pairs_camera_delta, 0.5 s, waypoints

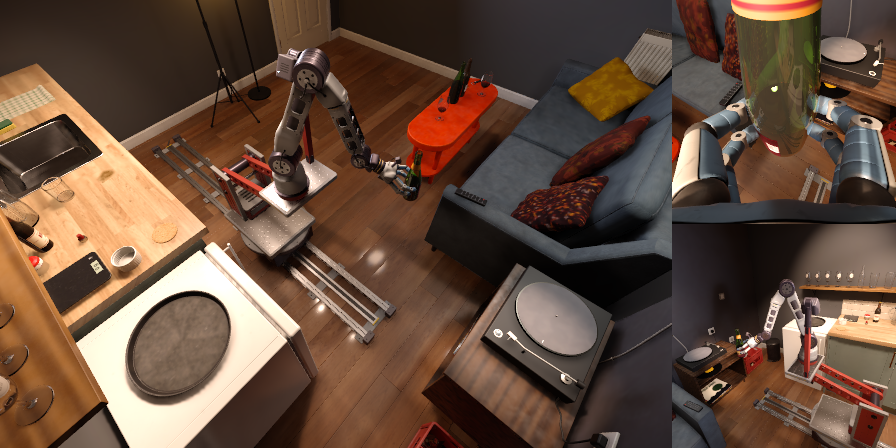R 318 -168 1322, 87 42 27, -22 80 -56, 59, tips 19 -38 146, 18 37 146, -18 36 146, -18 -37 146. Base. Camera 1342, -4 -58 -81

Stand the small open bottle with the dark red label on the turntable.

position x=-1 y=-1 z=-1 rotation rx=+0.0 ry=+0.1 rz=+0.0 grip=-15 thumb thumb_x=+0 thumb_y=+28 thumb_z=-8 index index_x=+0 index_y=-40 index_z=-14 middle middle_x=+0 middle_y=-41 middle_z=-14 ring ring_x=+0 ring_y=+40 ring_z=-14 | base forward=+23 left=+0 turn_left=+0.0
